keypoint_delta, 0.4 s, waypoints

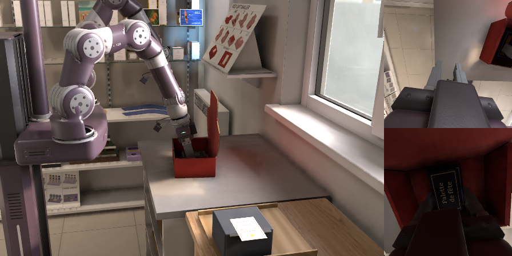R -1 553 1369, 27 96 2, 9 0 -100, 67. L -86 437 1611, 18 98 1, 7 0 -100, 30. Base. Camera 598, 0 31 95, 100 -1 0

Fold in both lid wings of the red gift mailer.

R501462499495502499495502499 L501500500 B500500500
